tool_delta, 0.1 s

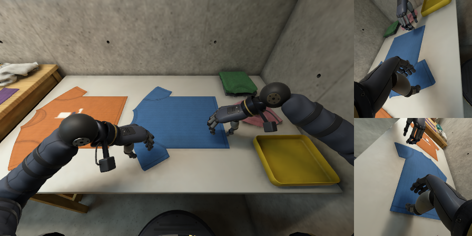R 173 447 317, 0 100 0, -98 0 22, 40, tips 15 19 125, 21 74 125, 4 74 125, -12 75 122, -28 77 109. L -126 444 234, 0 100 0, -80 0 -60, 40, tips 15 -19 125, 21 -74 125, 4 -74 125, -12 -75 122, -28 -77 109. Base. Head 0 49. Camera 511, 0 75 66, 100 0 0

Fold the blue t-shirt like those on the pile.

R511494519500501486499t501500499i500500500m500500500r500500500l500500500 L518489521500500507499t501500499i500500500m500499501r500500500l500500500 B500500500
